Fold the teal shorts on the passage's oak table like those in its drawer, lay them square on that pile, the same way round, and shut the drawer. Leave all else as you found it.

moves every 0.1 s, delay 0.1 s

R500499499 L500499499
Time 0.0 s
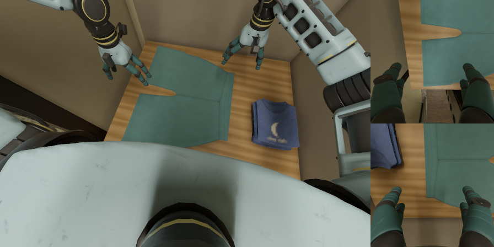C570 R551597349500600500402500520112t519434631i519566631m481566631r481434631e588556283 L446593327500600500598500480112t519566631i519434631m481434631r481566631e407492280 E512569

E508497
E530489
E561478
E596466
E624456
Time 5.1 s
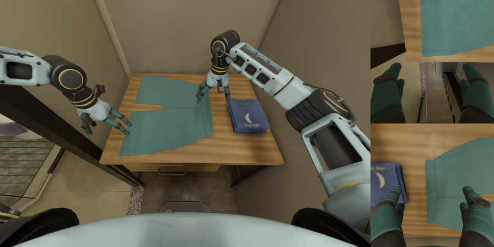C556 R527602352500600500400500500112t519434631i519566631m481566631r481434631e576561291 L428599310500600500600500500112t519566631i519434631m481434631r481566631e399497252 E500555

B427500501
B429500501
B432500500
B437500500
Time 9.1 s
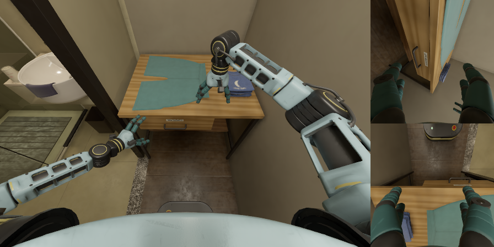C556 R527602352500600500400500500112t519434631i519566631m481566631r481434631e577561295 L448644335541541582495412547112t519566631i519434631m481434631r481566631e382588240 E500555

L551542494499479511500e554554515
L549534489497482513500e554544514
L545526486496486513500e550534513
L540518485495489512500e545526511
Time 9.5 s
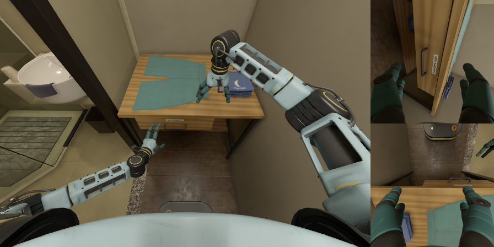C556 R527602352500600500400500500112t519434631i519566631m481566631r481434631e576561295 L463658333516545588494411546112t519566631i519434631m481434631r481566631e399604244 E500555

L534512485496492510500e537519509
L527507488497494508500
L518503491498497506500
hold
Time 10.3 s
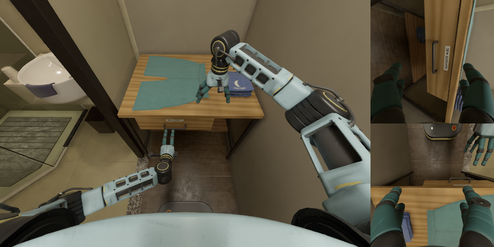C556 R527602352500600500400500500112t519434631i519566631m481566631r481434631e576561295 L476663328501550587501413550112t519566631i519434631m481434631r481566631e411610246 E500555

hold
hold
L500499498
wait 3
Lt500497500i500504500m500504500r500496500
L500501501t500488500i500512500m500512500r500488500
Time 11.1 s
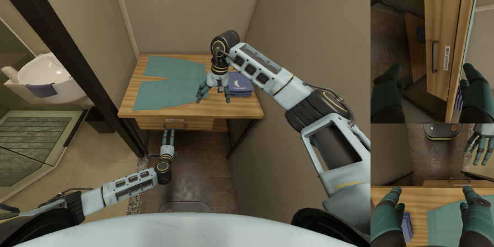C556 R527602352500600500400500500112t519434631i519566631m481566631r481434631e576561295 L476662328501550587501413550112t519565631i519435631m481435631r481565631e411610246 E500555

L500502503t500488500i500512500m500512500r500488500
L501502505t500489500i500511500m500511500r500489500
L501502506t500489500i500511500m500511500r500489500
L501502506t500489500i500511500m500511500r500489500
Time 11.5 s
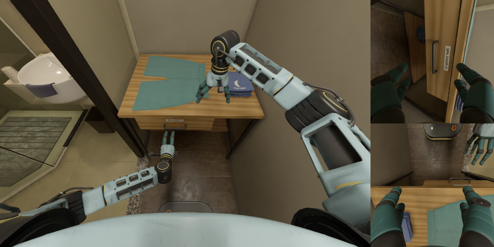C556 R527602352500600500400500500112t519434631i519566631m481566631r481434631e576561295 L476663329501550587501413550086t519551631i519448631m481448631r481552631e412610247 E500555

L501502506t500489500i500511500m500511500r500489500
L501503506t500489500i500511500m500511500r500489500
L501503506t500489500i500511500m500511500r500489500
L501503506t500489500i500511500m500511500r500489500
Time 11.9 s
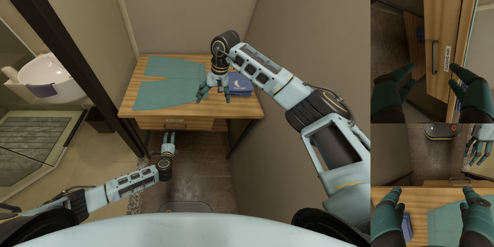C556 R527602352500600500400500500112t519434631i519566631m481566631r481434631e576561295 L476664332501550587501413550059t519536631i519461632m481461632r481539632e413610248 E500555

L501503506500499500500t500488500i500512500m500512500r500488500
L501503505t500495500i500512500m500512500r500488500
L501502505t500494500i500506500m500506500r500494500
L501502505t500498499i500502499m500502499r500498499
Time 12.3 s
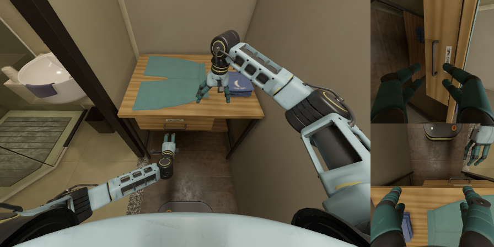C556 R527602352500600500400500500112t519434631i519566631m481566631r481434631e576561295 L476666334501550587501413550037t519527632i519474632m481474632r481526632e415611249 E500555

L501503506t500490498i500511497m500511497r500489497
L501503506t500499500i500502500m500502500r500498500
L501503506
L501502506i500497501m500497501r500503501
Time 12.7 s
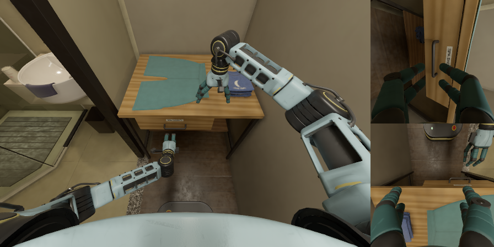C556 R527602352500600500400500500112t519434631i519566631m481566631r481434631e576561295 L477667336501550587501413550029t519523631i519478631m481478631r481522631e416611250 E500555

L501502505
L501503505e503499507
L501503505
L501503506
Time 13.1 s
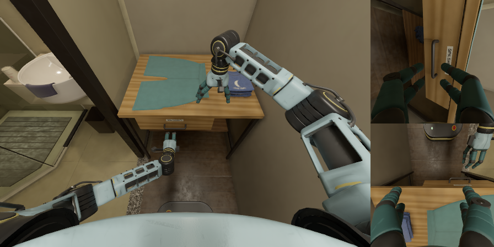C556 R527602352500600500400500500112t519434631i519566631m481566631r481434631e576561295 L477668338501550587501413550032t519524631i519476631m481476631r481524631e417611252 E500555

L501503506
L501502506
L501503506
L501502506
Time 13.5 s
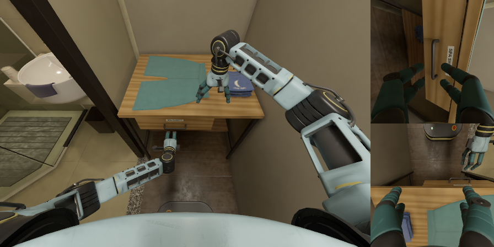C556 R527602352500600500400500500112t519434631i519566631m481566631r481434631e576561295 L478669340501550587501413550032t519524631i519476631m481476631r481524631e419611253 E500555

L501503506
L501503505
L501503505
L501502505
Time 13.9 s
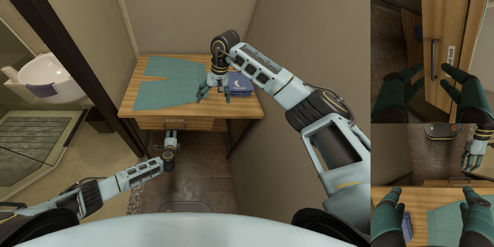C556 R527602352500600500400500500112t519434631i519566631m481566631r481434631e576561295 L478670342501550587501413550032t519524631i519476631m481476631r481524631e421611254 E500555

L501502506
L500503506
L500503506
L501503505
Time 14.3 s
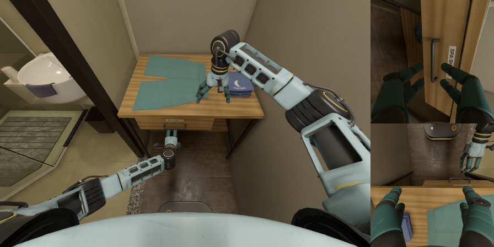C556 R527602352500600500400500500112t519434631i519566631m481566631r481434631e576561295 L478671345501550587501413550032t519524631i519476631m481476631r481524631e422611255 E500555

L501502505
L501502506
L501502506
L501503506
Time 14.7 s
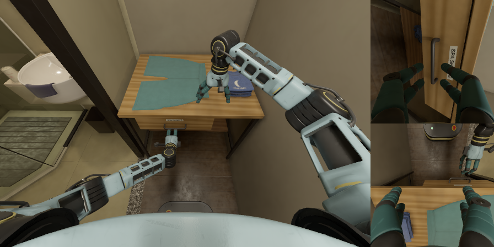C556 R527602352500600500400500500112t519434631i519566631m481566631r481434631e576561295 L479672347501550587501413550032t519524631i519476631m481476631r481524631e424611257 E500555

L501503505
L501503505
L501502506
L501502506
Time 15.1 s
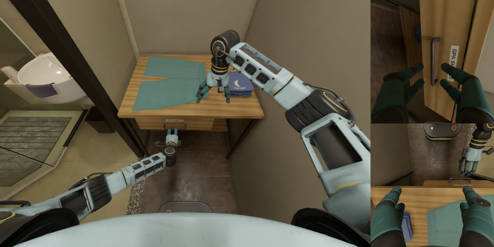C556 R527602352500600500400500500112t519434631i519566631m481566631r481434631e576561295 L479673349501550587501413550032t519524631i519476631m481476631r481524631e426611258 E500555

L501502506
L501503506
L501503506
L500503505
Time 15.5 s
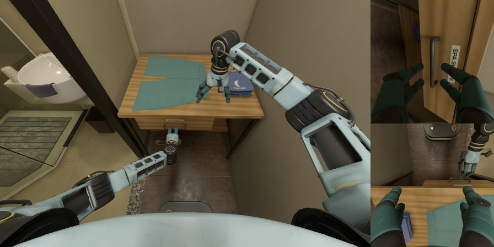C556 R527602352500600500400500500112t519434631i519566631m481566631r481434631e576561295 L479674351501550587501413550032t519524631i519476631m481476631r481524631e428610259 E500555

L500503505
L501502505
L501502506
L500502506
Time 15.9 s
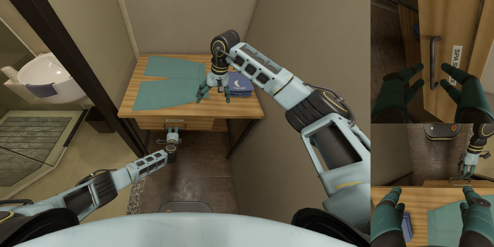C556 R527602352500600500400500500112t519434631i519566631m481566631r481434631e576561295 L480676353501550587501413550032t519524631i519476631m481476631r481524631e430610261 E500555

L500503506
L500503505
L500503505
L499503505
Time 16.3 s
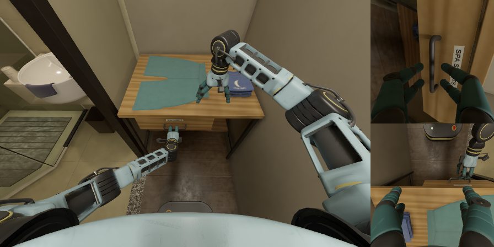C556 R527602352500600500400500500112t519434631i519566631m481566631r481434631e576561295 L480677355501550587501413550032t519524631i519476631m481476631r481524631e432610262 E500555

L500503506
L500503506
L500503506
L499503505
